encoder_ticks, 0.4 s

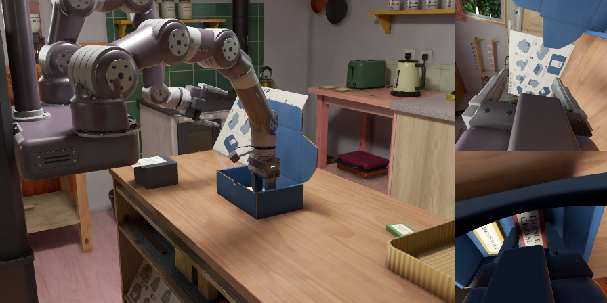R joints -18 70 15 60 0 34 20, 532 -37 24, 0 0 -100, -3 -100 0, 56. L joints 4 15 59 103 -1 -70 -91, 527 216 245, 95 5 -30, -30 0 -95, 94. Torso joints 853. Base. Camera -184 -1110 516, 47 84 -26, 87 -49 -1
1844,2847,2219,2733,2045,2438,2271,56,2089,2221,2719,3219,2039,1256,1013,94,853,0,0,2048

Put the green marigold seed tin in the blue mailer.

1842,2855,2221,2729,2045,2431,2273,82,2089,2221,2719,3219,2039,1256,1013,94,853,0,0,2048
